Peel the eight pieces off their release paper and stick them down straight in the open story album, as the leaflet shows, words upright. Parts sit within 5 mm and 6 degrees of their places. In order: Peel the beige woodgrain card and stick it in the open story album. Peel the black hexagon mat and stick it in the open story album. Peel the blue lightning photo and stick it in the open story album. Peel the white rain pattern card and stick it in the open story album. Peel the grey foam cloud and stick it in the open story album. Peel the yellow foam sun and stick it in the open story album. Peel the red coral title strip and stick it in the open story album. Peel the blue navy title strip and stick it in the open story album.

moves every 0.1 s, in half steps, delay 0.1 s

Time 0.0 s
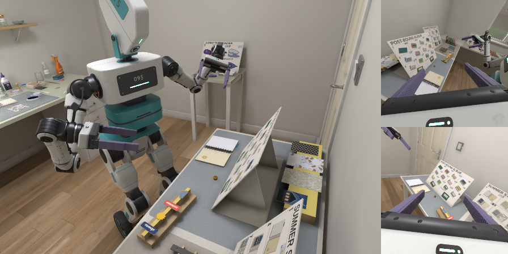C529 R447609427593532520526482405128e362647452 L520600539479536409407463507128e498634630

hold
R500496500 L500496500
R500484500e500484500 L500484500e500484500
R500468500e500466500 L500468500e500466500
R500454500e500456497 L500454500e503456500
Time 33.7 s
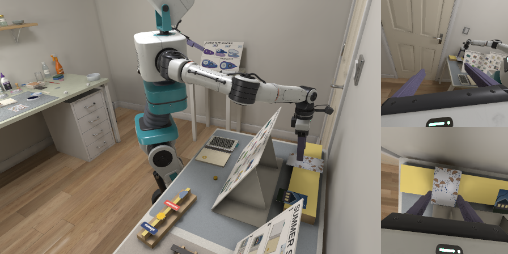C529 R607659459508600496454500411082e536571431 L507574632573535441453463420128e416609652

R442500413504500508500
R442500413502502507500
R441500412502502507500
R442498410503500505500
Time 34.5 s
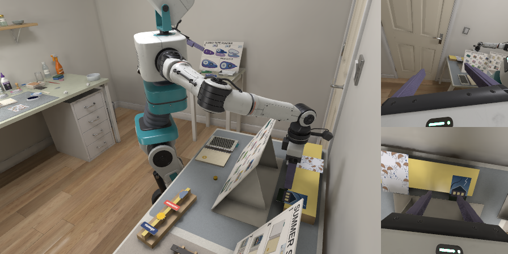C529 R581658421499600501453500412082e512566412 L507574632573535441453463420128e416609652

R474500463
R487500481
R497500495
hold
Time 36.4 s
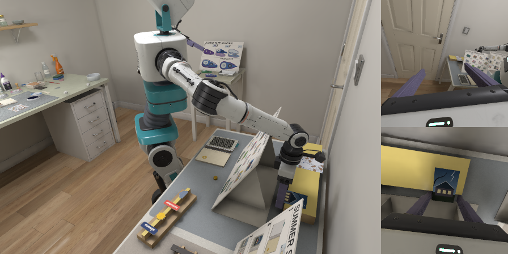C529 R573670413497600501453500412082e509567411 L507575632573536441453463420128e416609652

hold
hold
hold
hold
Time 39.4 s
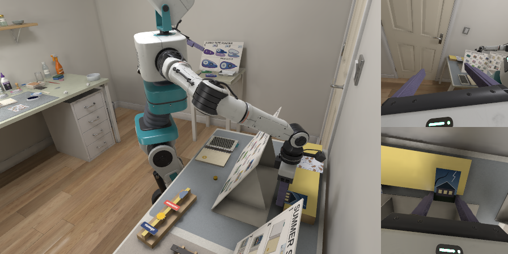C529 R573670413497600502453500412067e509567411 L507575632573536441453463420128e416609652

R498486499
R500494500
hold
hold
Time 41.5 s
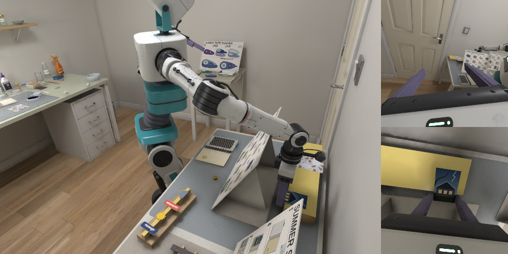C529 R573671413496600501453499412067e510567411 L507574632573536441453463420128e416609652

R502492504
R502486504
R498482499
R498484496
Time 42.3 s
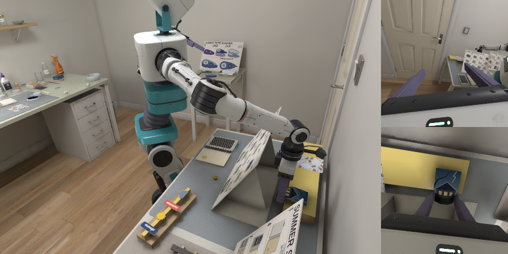C529 R573667413496600501453499412058e508566411 L507575632573536441453463420128e416609652

hold
R501502498
R498512496
R497524495
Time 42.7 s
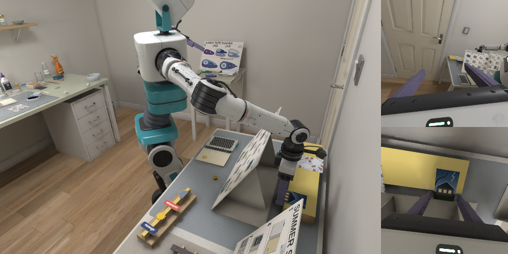C529 R573667413497600501453499412082e508566411 L507575632573535441453463420128e416609652

R497518495
hold
hold
R500500500500500500476
hold
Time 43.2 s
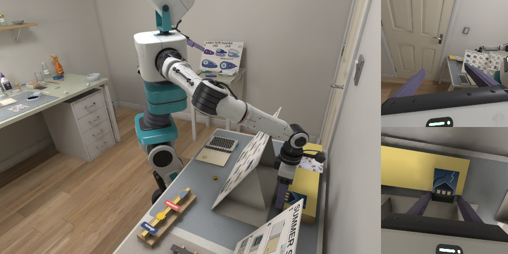C529 R573670412497600501453499412082e509567411 L507575632573535441453463420128e416609652

hold
hold
hold
hold
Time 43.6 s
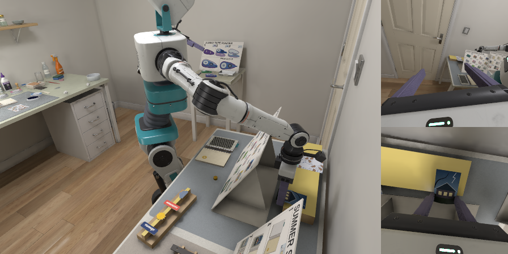C529 R573670413497600501453500412058e509567411 L507575632573536441453463420128e415609652

hold
hold
hold
hold
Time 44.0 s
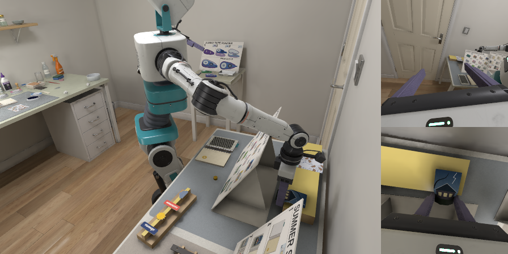C529 R573670412496600501453499412058e509567411 L507575632573536441453463420128e416609652

R500500500500500500490
hold
hold
hold
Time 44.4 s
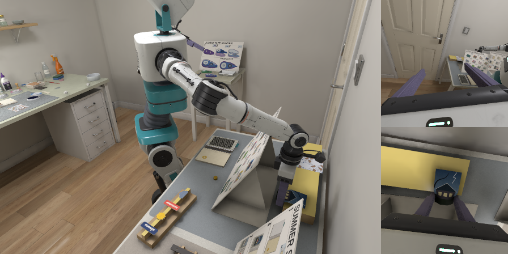C529 R573670412496600501453499412058e509567411 L507575632573536441453463420128e416609652

R500500500500500500497
hold
hold
hold
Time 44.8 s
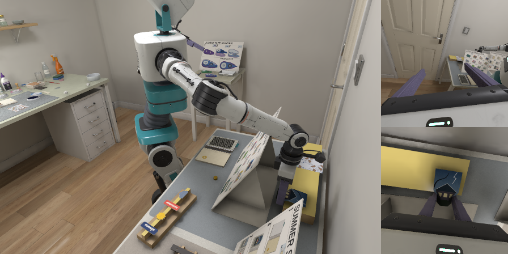C529 R573670412496600501453499412046e509567411 L507575632573536441453463420128e416609652

R500500500500500500490
hold
R500500500500500500497
hold
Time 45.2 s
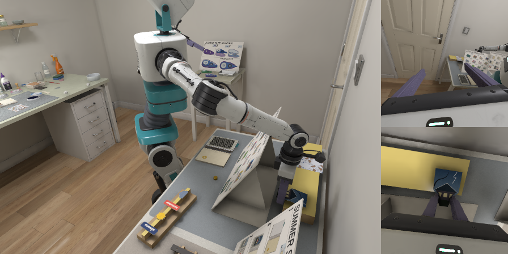C529 R573670412496600501453499412033e509567411 L507575632573536441453463420128e416609652

hold
hold
hold
hold
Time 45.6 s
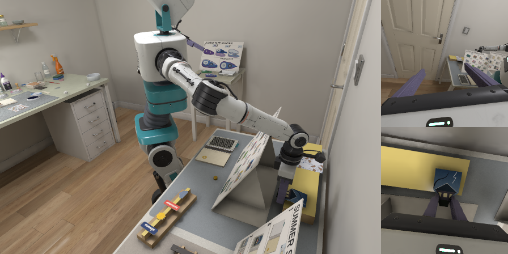C529 R573670412496600501453499412033e509567411 L507575632573536441453463420128e416609652

R500498500500500500503
R500494500
R500488500
R500482500
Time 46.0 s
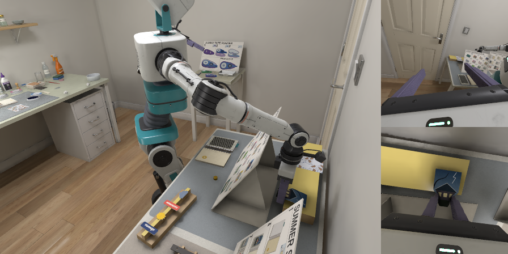C529 R573670412496600501453499412036e509567411 L507575632573536441453463420128e416609652

R500482500500500500497
R500490500
R500498500500500500496
hold
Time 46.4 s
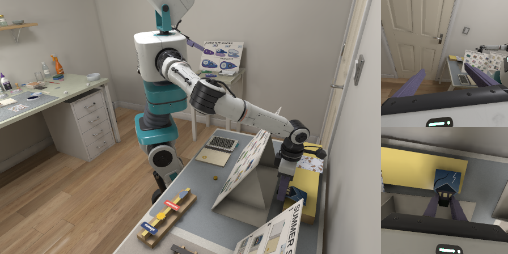C529 R573667412497600501453499412032e508566410 L507575632573535441453463420128e416609652

R500500500500500500503
hold
hold
hold
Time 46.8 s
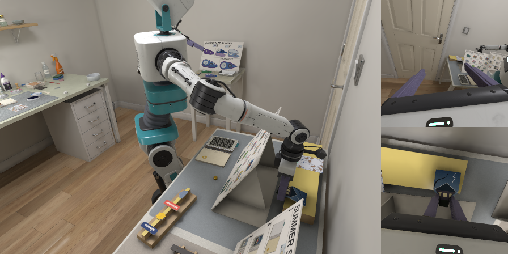C529 R573667412497600501453499412035e507566410 L507575632573536441453463420128e416609652

hold
R505478509
R512456523502500501500
R523448545
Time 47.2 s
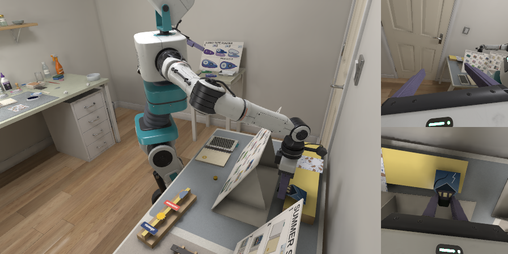C529 R573663414497600501453500412035e507566410 L507574632573536441453463420128e416609652

R536454566500500503500
R545462584
R545468589502500504500
R545472589
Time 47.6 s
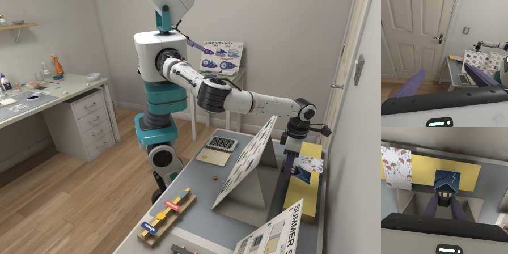C529 R582654429495600502453499412035e512566413 L507575632573536441453463420128e416609652

R548474589503500503500
R547474591
R547474591500498503500e561500548
R547474591500498503500e563498555
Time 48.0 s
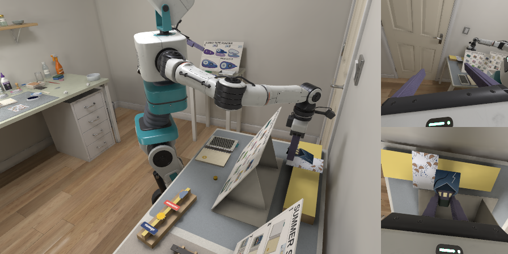C529 R592648449493600503453500412035e525569420 L507574632573536441453463420128e416609652

R548474592503500503500e564498561
R547474591503500503500
R547474591
R542476594502498501500
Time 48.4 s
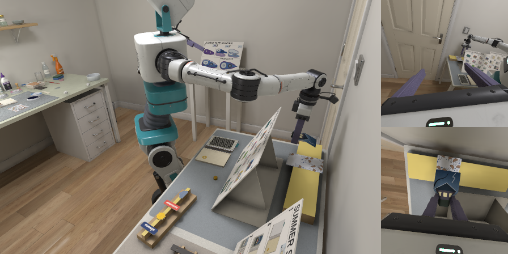C529 R602642469490599505453500412035e539568434 L507575632573536441453463420128e416609652

R533480595500500503500
R512484598500500503500
R490490600502500501500
R462500593503498503500
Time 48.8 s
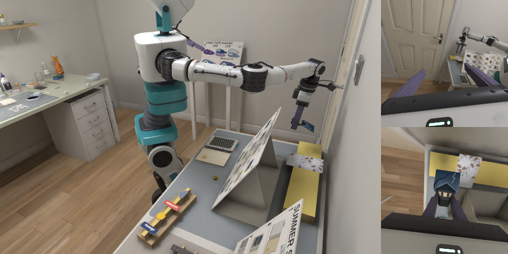C529 R607638490488599505454499411035e549568450 L508575632573536441453463420128e416609652

R441510584
R426518571503500503500
R418520562503500503500
R411520554502500504500
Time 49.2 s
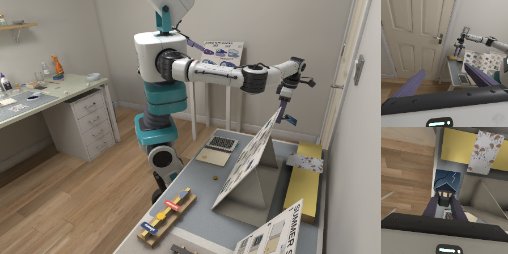C529 R594641507487599506454500411035e549569451 L507575632573536441453463420128e416609652

R408522548502500504500
R406524542503500505500
R402526533
R401526525502498504500
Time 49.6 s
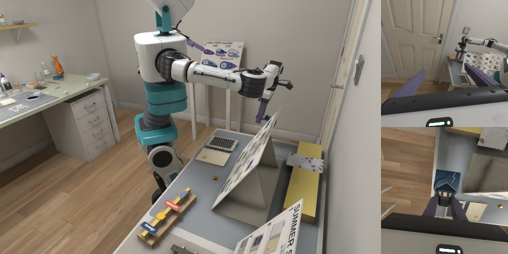C529 R574646518484598508454500411035e547572448 L507575632573535441453463420128e416609652

R399526518502498504500
R399528510502500504500e487510481
R397528503502500504500e485510480
R398528498502500504500e484514479
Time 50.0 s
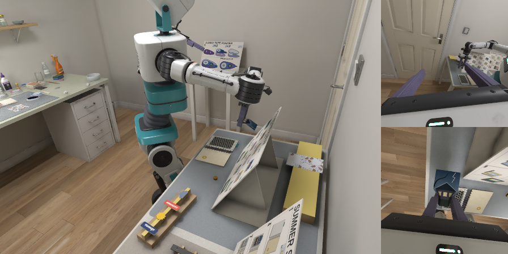C529 R552651521483598508455500411035e545575444 L507574632573535441453463420128e416609652

R399530497502500504500e486518483
R409530497502500504500
R419532498502498504500
R443530497
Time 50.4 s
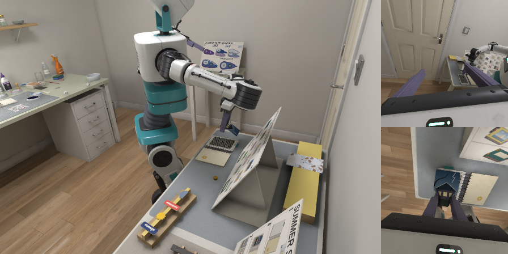C529 R531658521481598510455500411035e542579440 L507575632573536441453463420128e416609652

R466526498
R484516500
hold
hold
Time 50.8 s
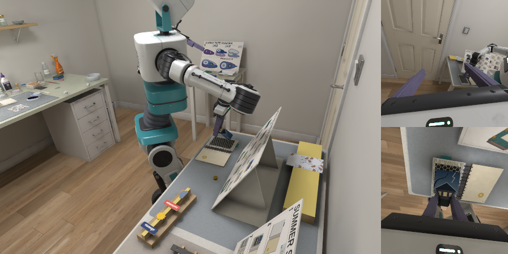C529 R524663520480597510456500410035e540583440 L507574632573536441453463420128e416609652

hold
hold
R502520501498502499500
R502540501497502495500
R500544500496502492500
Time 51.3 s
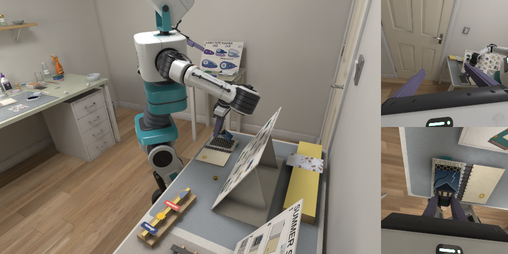C529 R524666521481598509455499411035e540583441 L507574632573536441453463420128e416609652

R500536500498502493500
R500528500498502496500
R502522501500500497510
R500512500
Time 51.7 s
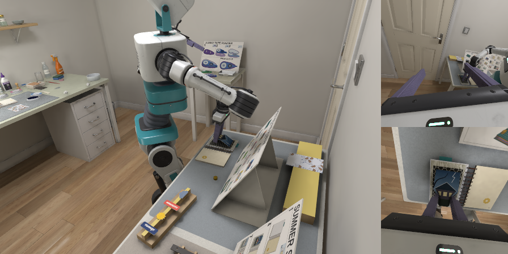C529 R524673521485599507454500411035e540588443 L507574632573536441453463420128e416609652

R501504498
hold
hold
hold
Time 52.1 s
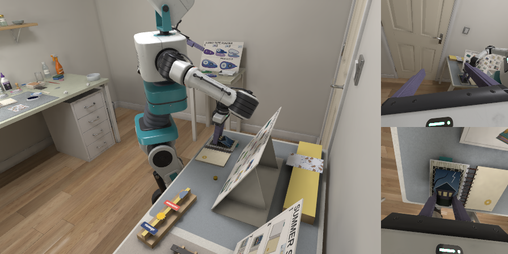C529 R524674521485599508454500411045e540588443 L507575632573536441453463420128e416609652

hold
hold
hold
hold
hold
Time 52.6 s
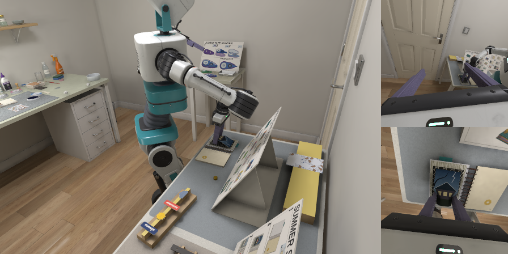C529 R524674521485599508454500411045e540588443 L507575632573536441453463420128e416609652

hold
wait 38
R500500500498500499512
hold
hold
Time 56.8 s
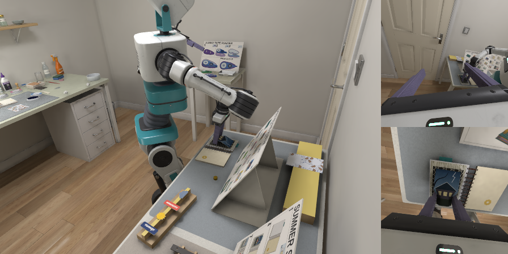C529 R524674521486599507454500411045e540589443 L507575632573536441453463420128e416609652

R501500498
R501500498500500500509
hold
R500500500500500500512
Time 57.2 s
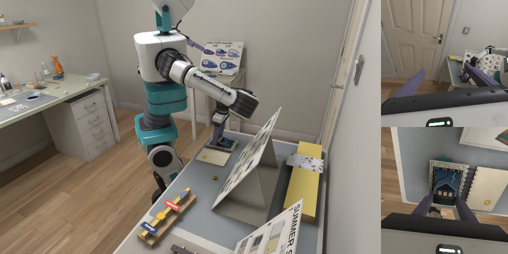C529 R524674520486599507454500411067e540589443 L507575632573536441453463420128e416609652

hold
hold
hold
R499496502498500496460
R499492502495500491460
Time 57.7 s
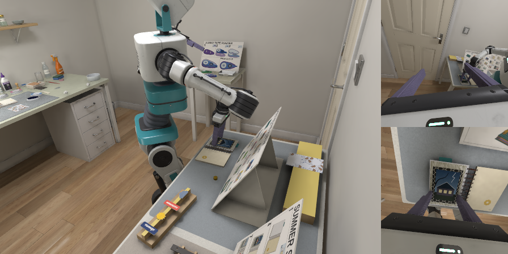C529 R524674520486599507454500411079e540588443 L507575632573536441453463420128e416609652

R499494502495498488460
R496498502495498488466
R496502502493498486500e512504526
R496506502493498489500
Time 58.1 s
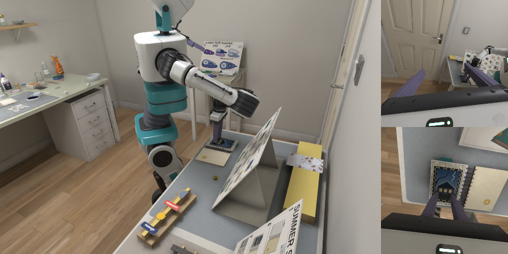C529 R524673521494600503455500411039e542589446 L507575632573536441453463420128e416609652

R499510502495500493500
R498514499
R501510498
R501504498
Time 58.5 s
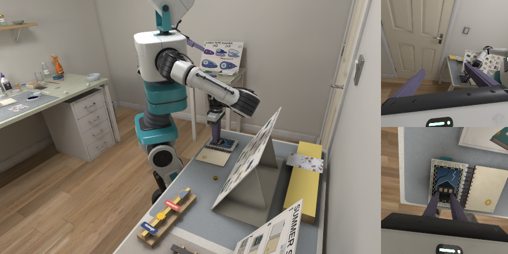C529 R524675521500600500455500411034e543591450 L507575632573536441453463420128e416609652

R509494495
R522486489
R534490484
R537502481
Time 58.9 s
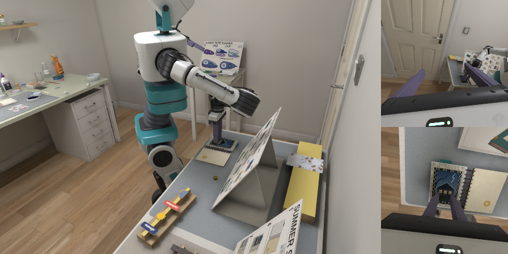C529 R526673520500600500455499411034e543589449 L507575632573536441453463420128e416609652

R526512488
R508514496
R500510500
R501504498
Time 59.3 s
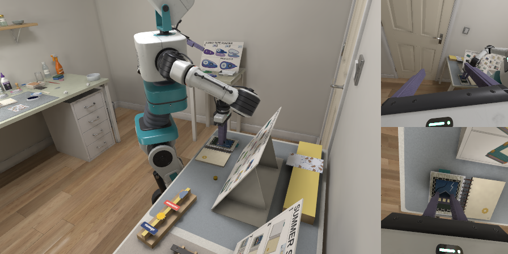C529 R531675517499600500455499411034e542588446 L507574632573535441453463420128e416609652

R509494495
R519486490
R531490484
R537502481
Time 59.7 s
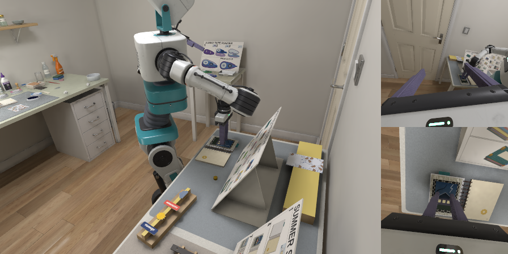C529 R533673516499600500455500411034e542586444 L507575632573536441453463420128e416609652

R526512488
R510514498
R501510498
R498504499
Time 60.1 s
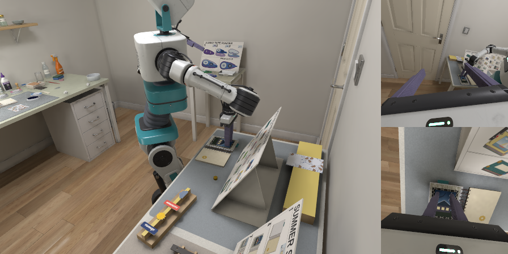C529 R539675514499600500455499411034e541585442 L507574632573535441453463420128e416609652

R498496499
R498486499500500500466
R500484500
hold
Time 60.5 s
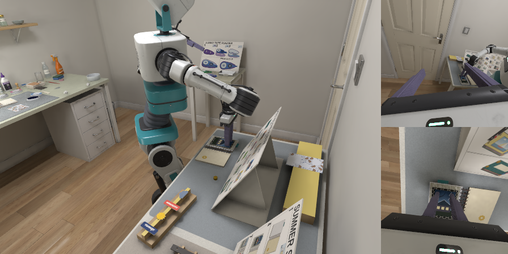C529 R538673513499600500455500411034e540585441 L508575632573536441453463420128e416609652

R502502501
R500510500e503498505
R499514502
R500514500
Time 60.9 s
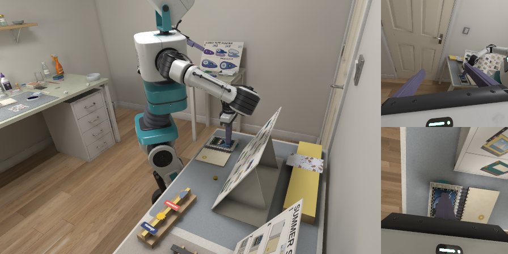C529 R538673514499600500455500411000e541584442 L507574632573536441453463420128e416609652

R500510500
R497504500
R489494504
R480486509
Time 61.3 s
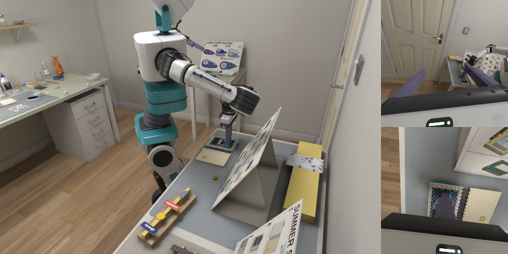C529 R538675514500600500455500411000e541585442 L507574632573535441453463420128e416609652

R469490516
R462502521
R474512512
R492514504
